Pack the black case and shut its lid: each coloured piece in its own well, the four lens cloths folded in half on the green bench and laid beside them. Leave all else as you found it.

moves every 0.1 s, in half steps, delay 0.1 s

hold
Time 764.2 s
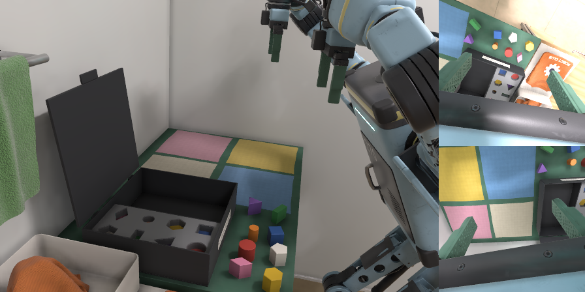C523 R541547528500600500494500400110e575522589 L558548444500600500493500400110e570526375

E499505
E496516
E495523
E496519
hold
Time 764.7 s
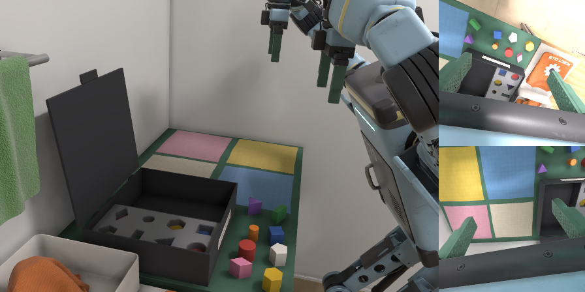C523 R541547528500600500494500400110e575522589 L558548444500600500493500400110e570526375

hold
hold
hold
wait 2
L496514504
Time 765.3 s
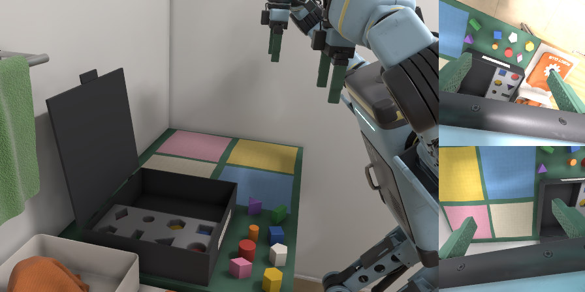C523 R541547528500600500494500400110e575522589 L558548444500600500493500400110e570526375

L492532506500498500500
L488550510500496500500
L484564514500496500500
L484572516500496500500
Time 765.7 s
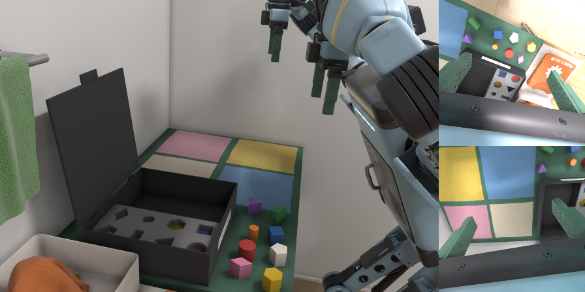C523 R541547528500600500494500400110e575522589 L556558446500600500495500400110e567529374

L482574516500494500500
L482576516500494500500e482522502
L482578516500494500500e482522504
L482576516500496500500e480524506
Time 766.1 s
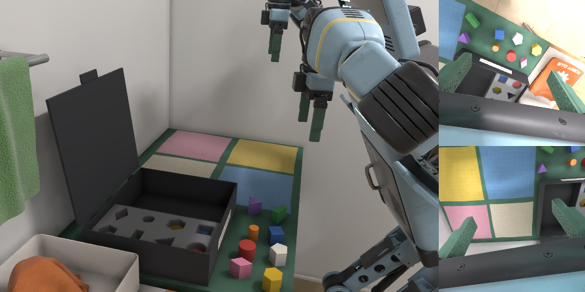C523 R541547528500600500494500400110e575522589 L552574449500600500500500400110e563535375

L482578518500496500500
L482576518500494500500
L482576516500494500500
L482568514500496500500
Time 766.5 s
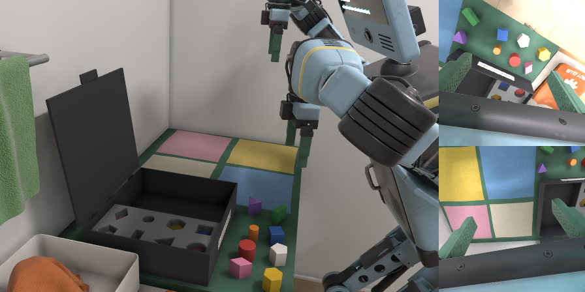C523 R541547528500600500494500400110e575522589 L548591453500600500504500400110e557541377

L484560512500496500500
L488546510e488514508
L494532508502498502500
L498516504
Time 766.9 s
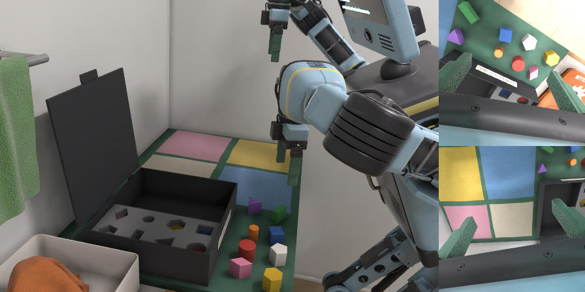C523 R541547528500600500494500400110e575522589 L545601455500600500506500400110e554545379

L500506500500500500500
L498500500
hold
L500502500500500500460
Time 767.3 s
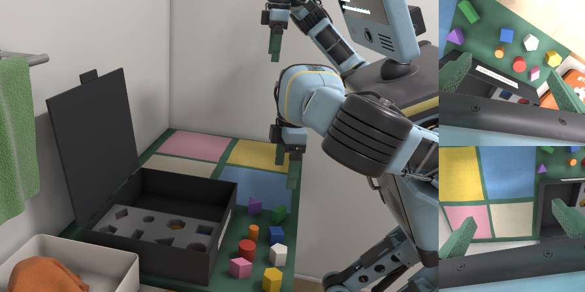C523 R541547528500600500494500400110e575522589 L545602455500600500506500400110e554545379

L500514500500498500460
L498532502500498500460
L498552504500498500467
L496566504500498500500
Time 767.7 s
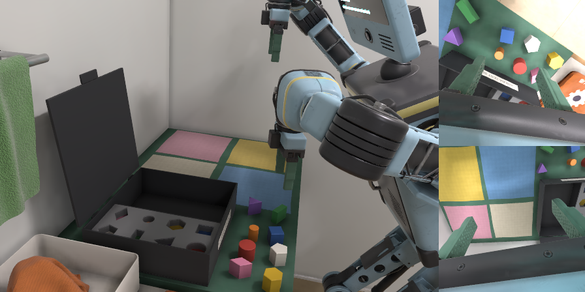C523 R541547528500600500494500400110e575522589 L544609455500600500507500400070e552549379

L496574504500496500500
L496578504e486532506
L496580504500496500500
L496578504
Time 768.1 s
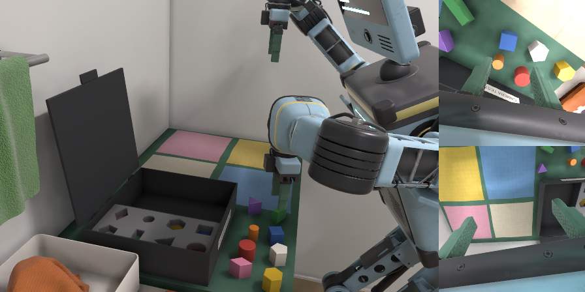C523 R541548528501600501494501400110e575523589 L543625456501600500510500400056e549556381

L496570504502496502500
L496562504
L498548504500498500500
L498534502
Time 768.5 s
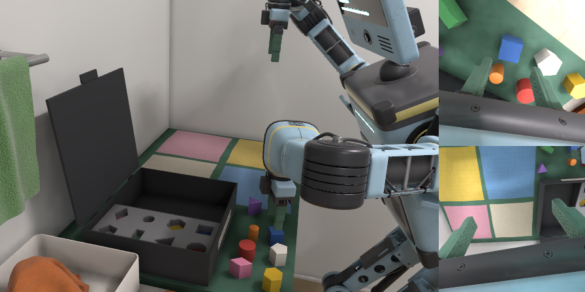C523 R541547528500600501494501400110e575523589 L542638457500600500512500401056e546564383

L500518500
L500506500
hold
hold
E495502
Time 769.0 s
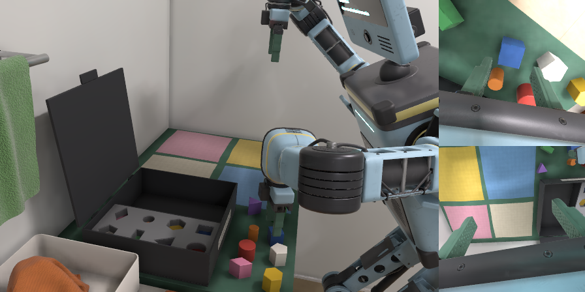C523 R541547528500600500494500400110e575523589 L542641457500600500512500401056e546566383

E485505
E478507
E480506
hold
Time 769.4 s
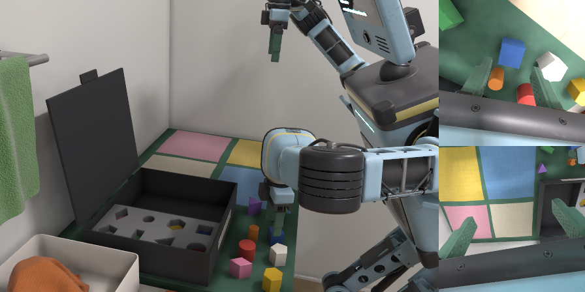C523 R541547528500600500494500400110e575523589 L542641457500600500512500401056e546566383

hold
hold
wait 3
L502504502e498494506
L504506502
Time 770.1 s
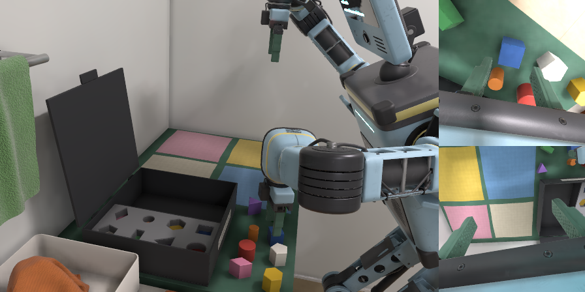C523 R541547528500600500494500400110e575523589 L542641457500600500512500401056e546565384

L508510503500502502500
L510514505
L510516505500502500500
L506518504
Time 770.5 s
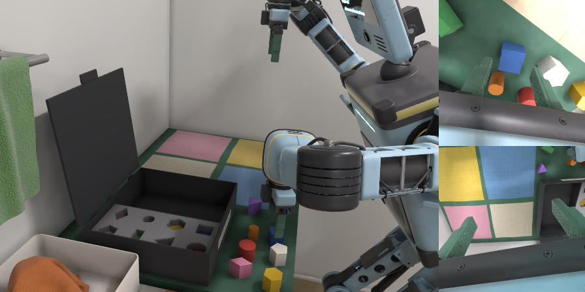C523 R541547528500600500494500400110e575522589 L544643458500600500511500401056e545566385

L504518502
L502516500
L502514500
L502510500
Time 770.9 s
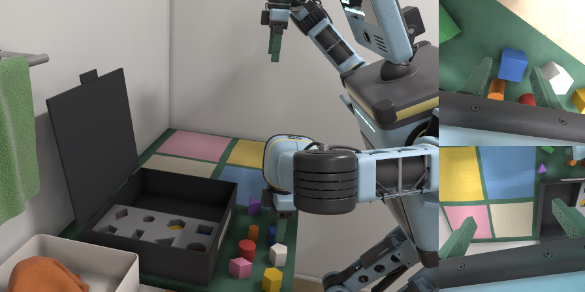C523 R541547528500600500494500400110e575522589 L545647459500600500511500401056e544569386

hold
hold
hold
L500500502500500500466
hold
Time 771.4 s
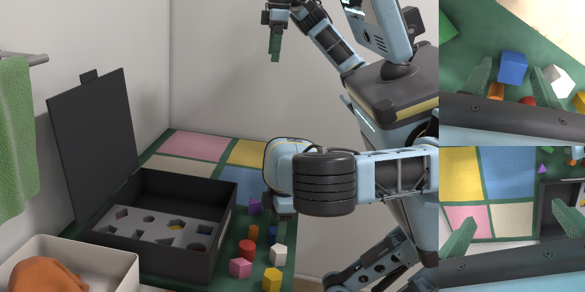C523 R541547528500600500494500400110e575522589 L545648459500600500511500401056e544569386

L500500500
hold
hold
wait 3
L500486500
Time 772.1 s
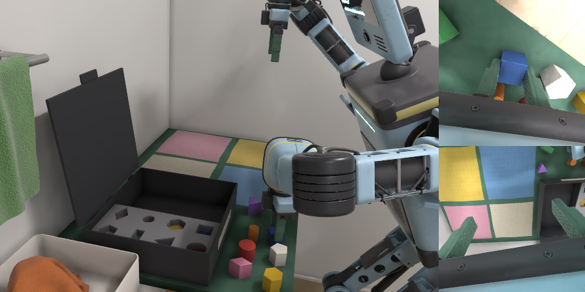C523 R541547528500600500494500400110e575522589 L545648459500600500511500401033e544569386

L498468500
L498450500
L496438500
L494428500e510454493
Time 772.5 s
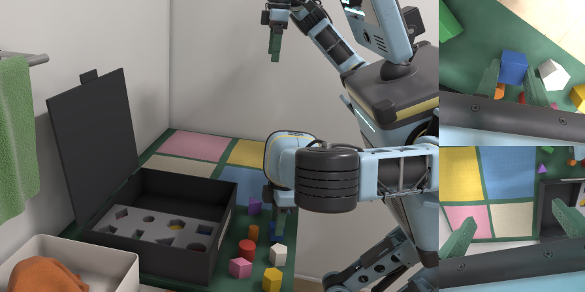C523 R541547528500600500494500400110e575522589 L545640459500600500511500401033e545564384

L490426499
L480428496500502500500
L465436491500504498500
L447452488500510498500
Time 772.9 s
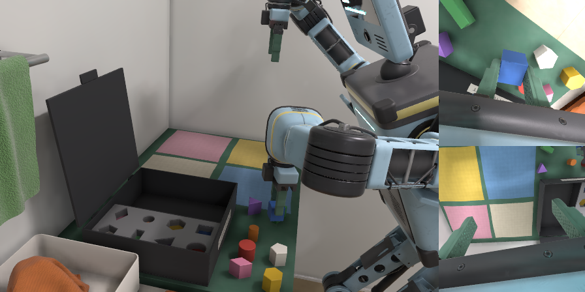C523 R541547528500600500494500400110e575522589 L541624458500600500510500400033e548556382

L437470485500516500500
L430484481500516502500e504494498
L426492480500516502500
L426496480498516500500
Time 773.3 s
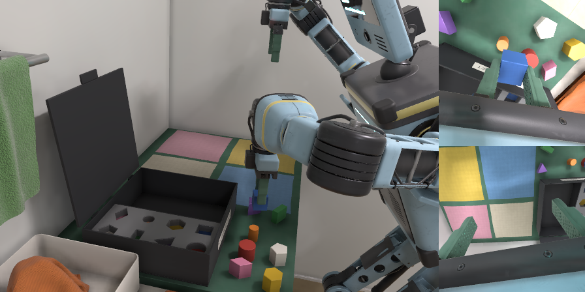C523 R541547528500600500494500400110e575522589 L528618454500600500499500400033e549555381

L426498482498516500500
L426498482500516500500
L426498482500514502500
L433498483500514502500
